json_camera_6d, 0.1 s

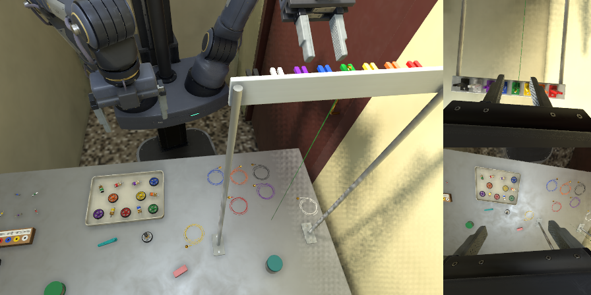R -184 -62 587, -5 58 82, 94 -26 24, 110. L 170 -157 447, 10 98 -19, 99 -8 11, 45. Base. Camera 893, 5 -58 -82
{"right": {"position": [-0.184, -0.062, 0.587], "rotation": [-0.348, -0.776, 0.527, 0.936, -0.259, 0.237], "gripper": 0.110}, "left": {"position": [0.170, -0.157, 0.447], "rotation": [-0.094, 0.196, 0.976, 0.991, -0.077, 0.111], "gripper": 0.045}, "base": [0.000, 0.000, 0.000]}

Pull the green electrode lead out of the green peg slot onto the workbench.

{"right": {"position": [-0.184, -0.061, 0.587], "rotation": [-0.348, -0.776, 0.527, 0.936, -0.259, 0.237], "gripper": 0.110}, "left": {"position": [0.177, -0.127, 0.440], "rotation": [-0.098, 0.197, 0.975, 0.990, -0.083, 0.116], "gripper": 0.041}, "base": [0.000, 0.000, 0.000]}
